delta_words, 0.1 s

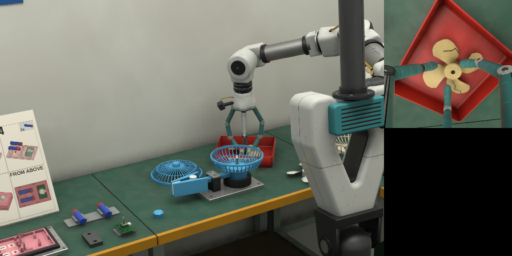R 144 786 1961, 3 100 9, 8 -9 99, 50, tips 0 -28 199, 29 15 200, -29 16 200. Camera 1624, -1 34 94, 100 4 0

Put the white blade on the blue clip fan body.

R right 24 up 29 near 22 tipaway 6 cw 6 tipleft 7 open 1t500498500i501501500m501500500
